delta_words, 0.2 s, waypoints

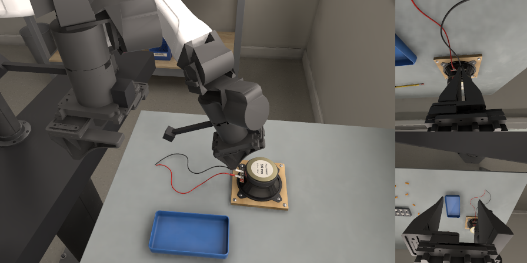R -187 340 324, -1 100 -3, 20 3 98, 75. L 64 509 393, 43 90 -7, 12 2 99, 3. Camera 1359, -1 71 70, 100 2 0

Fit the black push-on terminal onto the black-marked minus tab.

R right 0 L right 1 close 3
